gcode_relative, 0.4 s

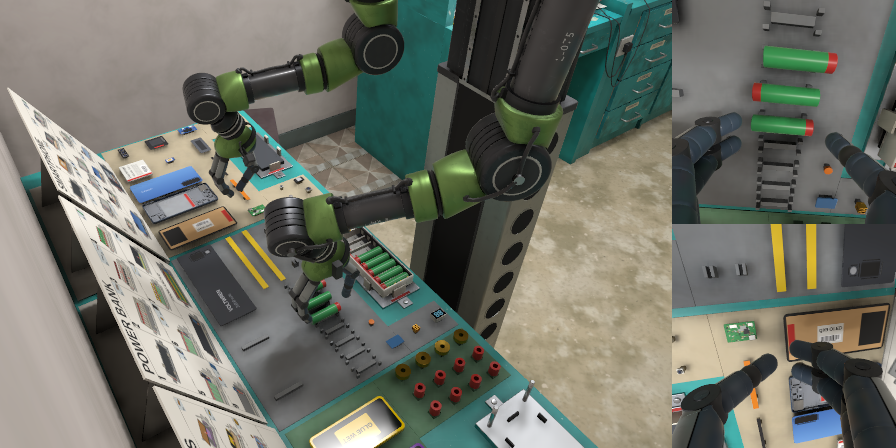R 322 -314 892, 14 -1 -99, 99 1 14, 11, tips 0 -15 145, 12 14 146, -12 14 147. L 313 45 851, 0 0 -100, -100 -1 0, 75, tips 0 47 145, 12 -46 147, -12 -46 147. Base. Camera 695 623 1670, -42 -61 -67, -83 56 2

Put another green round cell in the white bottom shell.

T1 G91 G1 X0.0 Y0.0 Z0.0 A0.0 B0.0 C0.0 S11.0
T2 G91 G1 X0.3 Y1.4 Z-22.6 A0.0 B0.1 C-0.5 S76.4
